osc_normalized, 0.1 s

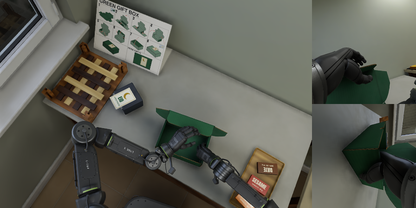R 493 -122 23, 57 -8 -82, 10 99 -3, 4, tips 9 31 104, 18 47 104, 4 47 105, -10 48 102, -23 47 92. L 477 -50 238, 53 -72 -45, -61 5 -79, 40, tips 13 -13 104, 18 -65 105, 3 -66 105, -10 -67 102, -23 -69 92. Base. Camera 154 18 1316, 36 12 -93, 31 -95 0

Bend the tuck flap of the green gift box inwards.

[0.000, 0.000, 0.000, 0.000, 0.000, 0.000, 0.99, 0.000, 0.000, 0.000, 0.000, 0.000, 0.000, 0.000, 0.000, 0.000, 0.000, 0.000, 0.000, 0.000, 0.000, 0.000, 0.000, 0.000, 0.000, 0.000, 0.000, 0.000, 0.01, 0.000, 0.000, 0.000, 0.000, 0.000, 0.000, 0.000, 0.000, 0.000, 0.000, 0.000, 0.000, 0.000, 0.000, 0.000, 0.000, 0.000, 0.000]
